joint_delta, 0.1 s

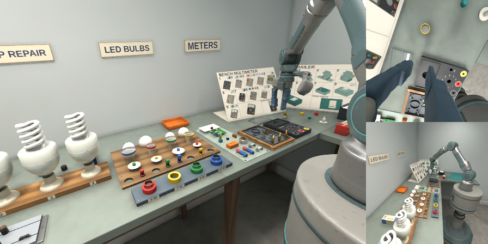R joints 38 38 93 0 50 -129, 493 -367 87, -1 1 -100, -100 -1 1, 33. Torso joints 136. Base. Camera -42 502 385, 82 -43 -37, -48 -87 -6

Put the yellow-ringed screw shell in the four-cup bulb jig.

R531555410498529471500
